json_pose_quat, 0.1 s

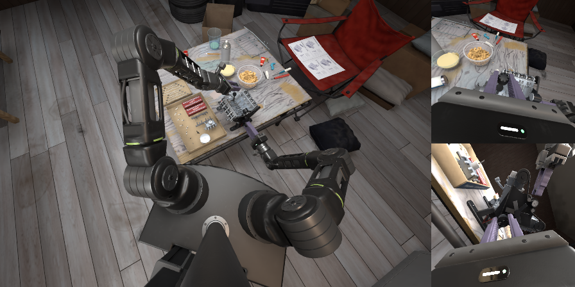R 535 -31 78, 71 71 0, 14 -14 98, 27. L 658 86 240, 58 -53 -63, -68 -74 0, 26. Camera 28 16 955, 36 11 -93, 28 -96 0
{"right": {"position": [0.535, -0.031, 0.078], "rotation": [0.203, 0.335, 0.622, 0.678], "gripper": 0.027}, "left": {"position": [0.658, 0.086, 0.240], "rotation": [0.156, 0.840, -0.327, 0.403], "gripper": 0.026}}

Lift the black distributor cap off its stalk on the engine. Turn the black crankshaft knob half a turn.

{"right": {"position": [0.535, -0.031, 0.077], "rotation": [0.266, 0.274, 0.652, 0.655], "gripper": 0.040}, "left": {"gripper": 0.000}}
